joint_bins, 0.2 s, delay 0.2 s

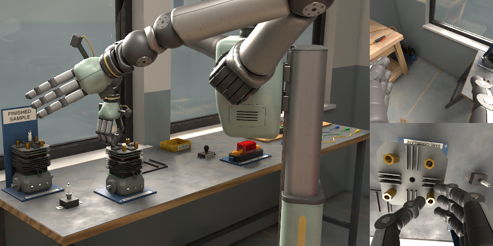R joints 112 35 -121 100 -69 14 88, 551 -221 202, 1 0 -100, 42 91 0, 18, tips 0 -19 145, 23 13 145, 0 17 147, -23 11 145. L joints 42 139 -42 142 -12 -1 -146, 471 420 469, 86 -7 -50, -8 -100 0, 126, tips 0 76 145, 23 -74 147, 0 -74 147, -23 -74 147. Torso joints 769. Base. Camera -1 1462 661, 16 -96 -22, -99 -17 1

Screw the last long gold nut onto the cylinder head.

133 124 121 128 133 133 45 40 128 129 128 128 129 128 128 128 128 128 129 128 128 128 129 128 128 129 129 255 128 128 128 128 128 128 128 128 128 128 128 128 127 128 128 128
